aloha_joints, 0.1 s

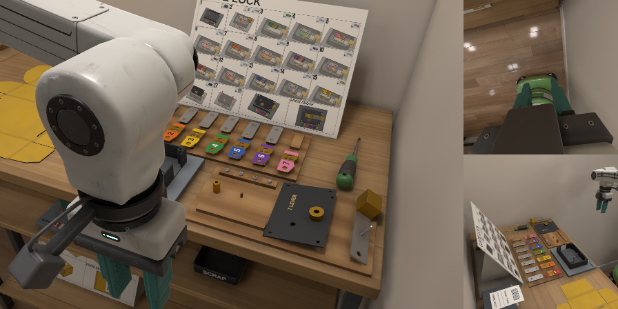R joints -43 76 115 126 -64 -79 -92, 591 -103 1003, -1 0 -100, 6 -100 0, 38. Torso joints 608. Base. Camera 402 -282 1368, 74 31 -60, 41 -91 4
[-0.745, 1.334, 2.003, 2.195, -1.126, -1.376, -1.600, 0.40, 0.608, 0.000, 0.000, 0.000]

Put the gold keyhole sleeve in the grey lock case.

[-0.839, 1.380, 2.014, 2.105, -1.166, -1.299, -1.429, 0.40, 0.609, 0.000, 0.000, 0.000]
